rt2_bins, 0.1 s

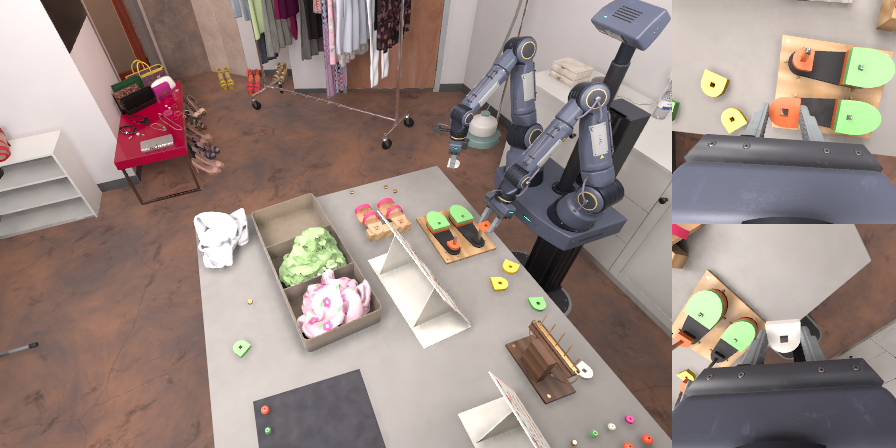R 353 -251 206, 0 0 -100, -63 -78 0, 46. L 391 78 145, 34 2 -94, 4 -100 -1, 42. Base. Camera 1191 900 1241, -17 -68 -71, -95 31 -7

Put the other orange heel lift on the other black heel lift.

0 128 128 128 128 128 128 171 126 123 126 128 128 125 179 128 128 128
